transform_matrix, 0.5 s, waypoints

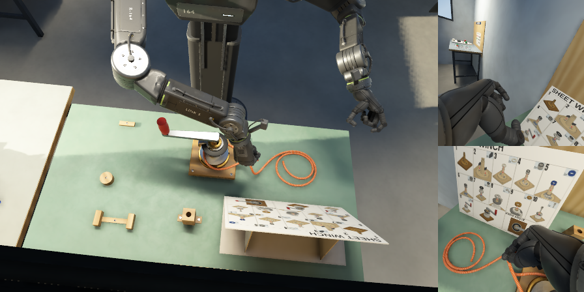R 463 189 942, -38 46 -80, 91 3 -42, 0, tips 12 41 103, 19 36 103, 5 40 104, -8 36 47, -18 35 43. L 414 470 1081, 79 -21 -57, -26 -97 0, 26, tips 13 -13 90, 14 -66 91, 6 -37 62, -9 -34 55, -19 -34 49. Camera 840 64 1819, -41 0 -91, -9 100 4
right matrix: 0.163 0.909 -0.384 0.463 0.888 0.034 0.458 0.189 0.429 -0.416 -0.802 0.942; gripper: 0.000; thumb: 0.012 0.041 0.103; index: 0.019 0.036 0.103; middle: 0.005 0.040 0.104; ring: -0.008 0.036 0.047; little: -0.018 0.035 0.043
left matrix: 0.551 -0.261 0.793 0.414 -0.150 -0.965 -0.214 0.470 0.821 -0.001 -0.571 1.081; gripper: 0.026; thumb: 0.013 -0.013 0.090; index: 0.014 -0.066 0.091; middle: 0.006 -0.037 0.062; ring: -0.009 -0.034 0.055; little: -0.019 -0.034 0.049

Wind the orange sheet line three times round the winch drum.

right matrix: 0.107 0.972 -0.210 0.557 0.857 0.017 0.515 0.086 0.504 -0.235 -0.831 0.904; thumb: 0.017 0.069 0.085; index: 0.013 0.023 0.096; middle: 0.003 0.025 0.095; ring: -0.009 0.036 0.047; little: -0.018 0.034 0.043
left matrix: 0.550 -0.261 0.793 0.414 -0.150 -0.965 -0.214 0.470 0.821 -0.001 -0.571 1.081; thumb: 0.013 -0.013 0.091; little: -0.018 -0.034 0.048
